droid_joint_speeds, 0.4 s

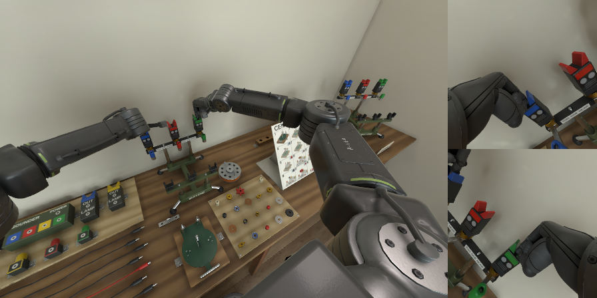R joints 86 49 -90 77 65 -32 28, 707 -258 1092, 33 8 -94, 91 23 34, 0, tips 18 37 68, 14 42 105, 5 37 63, -8 34 56, -19 32 50. L joints 95 4 -106 62 44 -56 81, 712 -34 1093, 34 -1 -94, -94 0 -34, 0, tips 18 -37 68, 15 -42 105, 5 -37 62, -9 -33 55, -19 -33 50. Torso joints 801. Base. Head -30 43. Camera 123 -43 1477, 63 -37 -68, -51 -86 0

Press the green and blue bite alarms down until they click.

[-0.03, -0.04, -0.03, -0.08, 0.03, 0.06, -0.04, 1.00, 0.000, 0.000, 0.000, 0.000, 0.000, 0.000, 0.000, 0.000, 0.000, 0.000, 0.000, 0.000, 0.000, 0.000, 0.000, -0.06, -0.04, -0.01, -0.11, -0.01, 0.06, -0.02, 1.00, 0.000, 0.000, 0.000, 0.000, 0.000, 0.000, 0.000, 0.000, 0.000, 0.000, 0.000, 0.000, 0.000, 0.000, 0.000, -0.002, 0.000, 0.000, 0.000, 0.00, 0.00]
